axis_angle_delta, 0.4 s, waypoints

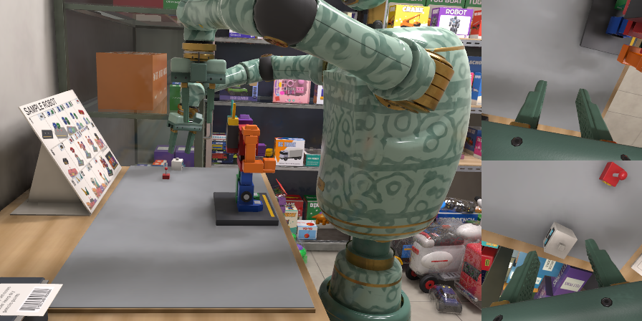R 535 -392 79, 19 -1 -98, 76 63 14, 58. L 462 109 271, 0 1 -100, -100 -2 0, 38. Base. Camera 436 1020 416, -7 -97 -25, -100 6 5

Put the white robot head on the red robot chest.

right position: 0.6 -0.3 -0.6; rotation: -0.20 -0.02 0.98 35.5
left position: 0.0 0.0 0.0
base: 0.0 0.0 0.0
